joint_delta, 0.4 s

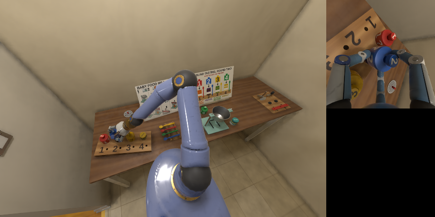R joints 13 49 53 125 12 -9 -7, 423 358 114, 20 66 -72, 94 8 33, 53, tips 0 -35 146, 29 17 146, -30 17 146. Torso joints 565. Base. Head -14 50. Camera 15 133 785, 62 -16 -77, -24 -97 0

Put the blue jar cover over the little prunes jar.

R481500479499505498500485t500503499i496497499m505497498 B500500500
